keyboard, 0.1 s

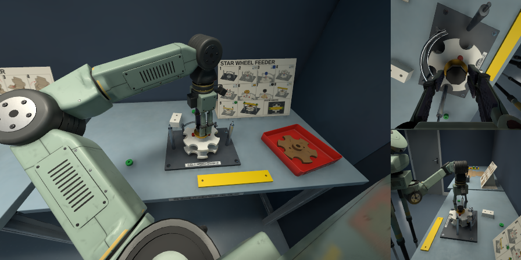R 23 327 368, 1 100 0, 42 0 -91, 51. Base. Head -25 43. Camera 462, 0 69 73, 100 0 0

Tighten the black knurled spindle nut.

> q12
